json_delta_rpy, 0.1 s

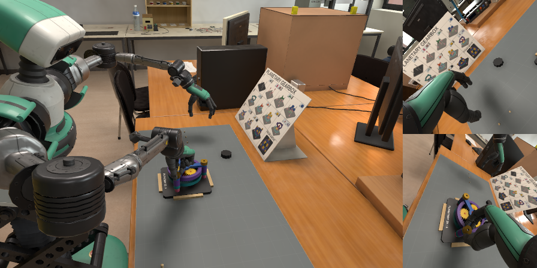R 456 -60 826, 0 0 -100, 42 91 0, 17, tips 14 32 124, 24 63 125, 6 63 124, -10 40 64, -21 39 58. L 596 297 861, 0 0 -100, -96 28 0, 67, tips 15 -6 124, 24 -88 125, 6 -87 125, -10 -40 66, -21 -39 60. Base. Camera 401 -784 1377, 16 86 -49, 98 -17 2

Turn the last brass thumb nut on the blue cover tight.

{"right": {"rotation": {"roll": -0.4, "pitch": 0.3, "yaw": -9.2}, "grip": 0.01, "ring": {"ring_x": 0.0, "ring_y": 0.3, "ring_z": -1.1}, "little": {"little_x": 0.1, "little_y": 0.6, "little_z": -2.0}}}
